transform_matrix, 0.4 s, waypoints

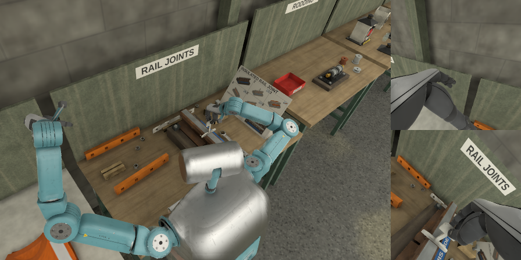R 451 -359 272, 6 0 -100, 100 -1 6, 1, tips 15 38 123, 22 53 125, 4 53 124. L 549 331 604, 45 -54 -71, -77 -64 0, 96, tips 15 12 123, 21 -106 124, 4 -106 125. Base. Camera -234 436 1329, 48 -48 -74, -64 -76 8
right matrix: 0.012 0.998 0.065 0.451 1.000 -0.012 -0.001 -0.359 0.000 0.065 -0.998 0.272; gripper: 0.001; thumb: 0.015 0.038 0.123; index: 0.022 0.053 0.125; middle: 0.004 0.053 0.124
left matrix: 0.455 -0.766 0.454 0.549 -0.540 -0.643 -0.543 0.331 0.708 0.002 -0.706 0.604; gripper: 0.096; thumb: 0.015 0.012 0.123; index: 0.021 -0.106 0.124; middle: 0.004 -0.106 0.125
base: 0.000 0.000 0.000

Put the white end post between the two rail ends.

right matrix: 0.013 0.998 0.064 0.450 1.000 -0.013 0.000 -0.359 0.001 0.064 -0.998 0.248; gripper: 0.000; thumb: 0.016 0.053 0.118; index: 0.020 0.044 0.122; middle: 0.004 0.047 0.121
left matrix: 0.455 -0.766 0.454 0.548 -0.540 -0.643 -0.543 0.332 0.708 0.002 -0.706 0.604
